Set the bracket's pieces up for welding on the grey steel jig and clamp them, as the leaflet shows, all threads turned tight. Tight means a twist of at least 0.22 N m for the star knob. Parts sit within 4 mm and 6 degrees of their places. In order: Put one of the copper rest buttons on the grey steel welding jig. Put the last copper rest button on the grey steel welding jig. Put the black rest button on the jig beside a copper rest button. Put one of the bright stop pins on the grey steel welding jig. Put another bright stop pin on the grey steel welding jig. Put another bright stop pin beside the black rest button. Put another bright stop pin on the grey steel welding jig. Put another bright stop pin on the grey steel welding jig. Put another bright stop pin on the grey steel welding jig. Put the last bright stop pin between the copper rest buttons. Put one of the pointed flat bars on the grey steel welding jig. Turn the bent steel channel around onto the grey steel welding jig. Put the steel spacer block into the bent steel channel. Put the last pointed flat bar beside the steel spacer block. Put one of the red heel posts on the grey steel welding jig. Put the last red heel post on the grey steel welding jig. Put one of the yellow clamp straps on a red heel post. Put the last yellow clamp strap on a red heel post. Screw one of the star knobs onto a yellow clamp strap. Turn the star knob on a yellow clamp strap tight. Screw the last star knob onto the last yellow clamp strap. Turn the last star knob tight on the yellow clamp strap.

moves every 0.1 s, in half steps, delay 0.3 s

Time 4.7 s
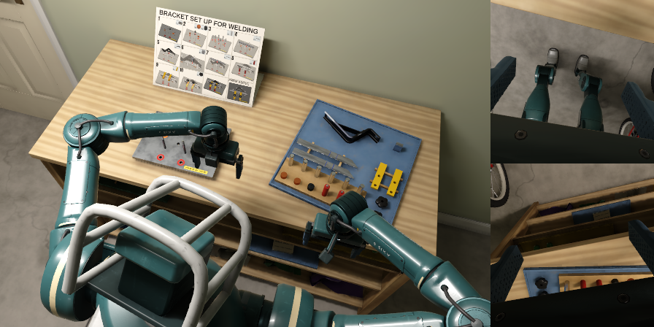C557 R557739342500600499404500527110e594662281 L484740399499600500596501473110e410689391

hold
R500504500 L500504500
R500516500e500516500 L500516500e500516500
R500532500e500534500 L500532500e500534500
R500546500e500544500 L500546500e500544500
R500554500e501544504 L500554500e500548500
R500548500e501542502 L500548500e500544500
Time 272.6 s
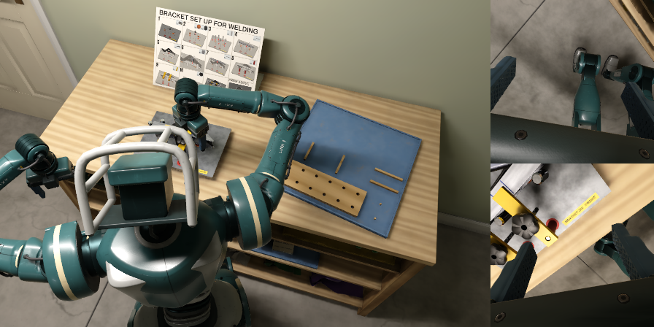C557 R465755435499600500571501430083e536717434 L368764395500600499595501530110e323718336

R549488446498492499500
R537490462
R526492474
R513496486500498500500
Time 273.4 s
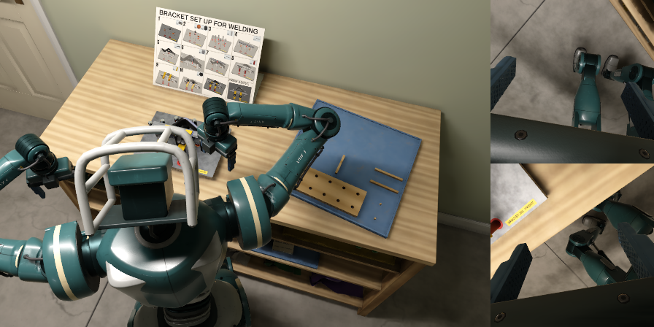C557 R484750415499600500577500436090e556716423 L368764395500600499595501530110e323718336

hold
hold
hold
hold
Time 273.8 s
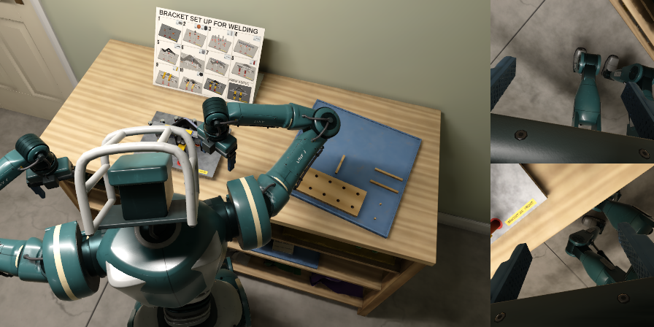C557 R484750415500600500577500436090e556716423 L368764395500600499595501530110e323718336

hold
hold
hold
hold
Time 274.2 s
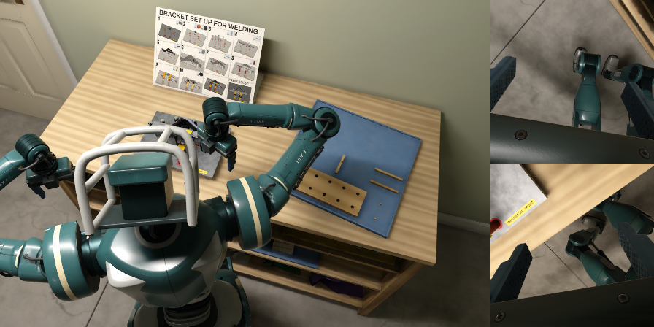C557 R484750415500600500577500436090e556716423 L368764395500600499595501530110e323718336

done
